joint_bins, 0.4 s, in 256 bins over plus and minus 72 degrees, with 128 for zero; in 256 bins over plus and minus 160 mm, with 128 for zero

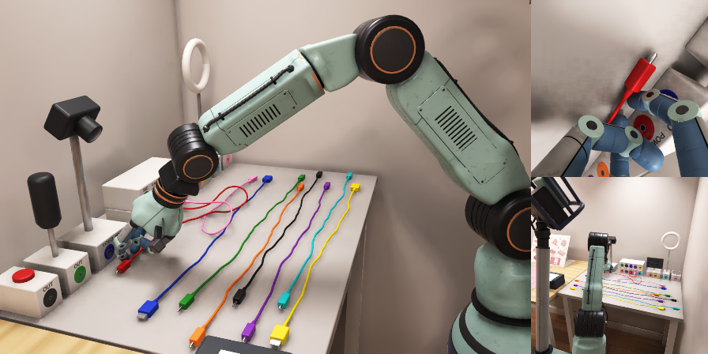R joints -22 21 89 -33 29 44, 634 190 10, 54 1 -84, 84 1 54, 26, tips 0 28 101, 15 9 147, -15 9 147. Torso joints 51. Base. Camera 149 843 446, 30 -89 -35, -95 -32 -2

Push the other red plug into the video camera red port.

127 123 138 122 125 136 48 128 128 128 128 128 128 128 128 128 128 128 128 128
